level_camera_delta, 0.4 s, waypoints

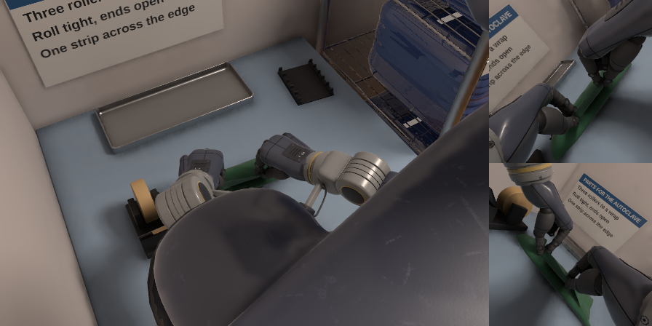R 8 756 577, -36 89 30, -68 -47 57, 0, tips 10 43 125, 17 51 126, 6 46 63, -10 43 56, -22 42 51. L -81 762 554, 2 97 25, -5 25 -97, 0, tips 17 -42 125, 26 -50 126, 8 -49 126, -10 -43 56, -22 -42 51. Base. Camera 1643, -3 78 62, 100 3 0

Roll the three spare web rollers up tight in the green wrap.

R499503499498502498500t507525490i505477489m500500500r500500500l501499500 L502497492500500500500t501476490i494512495m497512493r500500500l500500500 B500500500
